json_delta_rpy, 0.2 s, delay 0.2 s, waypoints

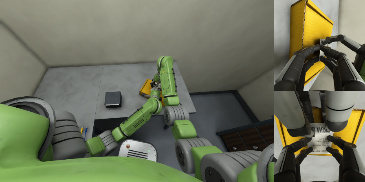R 578 -75 89, 0 0 -100, 25 97 0, 40, tips 18 -28 147, 18 28 146, -18 28 147, -18 -28 147. L 525 -60 96, 78 -8 -62, 61 -7 79, 0, tips 18 7 146, 18 -5 146, -18 -5 145, -18 7 146. Base. Head 10 58. Camera 102 12 754, 52 9 -85, 17 -98 0

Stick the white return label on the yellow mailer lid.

{"right": {"position": {"x": 0.5, "y": -0.3, "z": -9.6}, "rotation": {"roll": 0.1, "pitch": 0.2, "yaw": 0.0}, "index": {"index_x": 0.0, "index_y": 0.3, "index_z": 0.4}, "middle": {"middle_x": 0.0, "middle_y": 0.1, "middle_z": 0.4}, "ring": {"ring_x": 0.0, "ring_y": -0.3, "ring_z": 0.4}}, "left": {"position": {"x": 0.3, "y": 0.2, "z": -0.1}, "rotation": {"roll": 0.0, "pitch": 0.0, "yaw": 0.1}, "thumb": {"thumb_x": 0.0, "thumb_y": -9.6, "thumb_z": -4.5}, "index": {"index_x": 0.0, "index_y": 12.3, "index_z": -6.2}, "middle": {"middle_x": 0.0, "middle_y": 8.7, "middle_z": -3.9}, "ring": {"ring_x": 0.0, "ring_y": -11.7, "ring_z": -5.3}}, "base": {"forward": -0.1, "left": 0.0, "turn_left": 0.0}, "head": {"pan": -1.0, "tilt": -0.6}}
